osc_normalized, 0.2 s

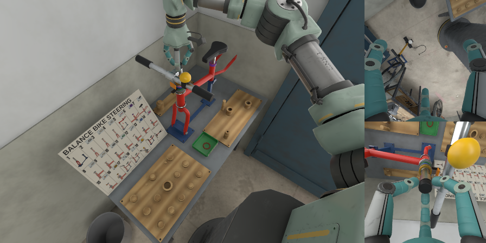R 589 -403 450, 0 0 -100, 46 89 0, 29, tips 0 -22 146, 20 11 146, -19 11 146. L 409 349 594, 0 0 -100, 0 -100 0, 142, tips 0 82 147, 71 -41 147, -71 -41 147. Base. Camera 246 47 897, 34 -45 -82, -82 -57 -3

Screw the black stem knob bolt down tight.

[-0.002, 0.002, -0.001, -0.006, 0.007, 0.646, 0.59, 0.000, 0.000, 0.000, 0.000, 0.000, 0.000, -0.007, 0.000, 0.001, 0.000, 0.000, 0.000, 0.000, 0.000, 0.000, -1.00, 0.000, 0.000, 0.000, 0.000, 0.000, 0.000, 0.000, 0.000, 0.000, 0.000, 0.000, 0.000]
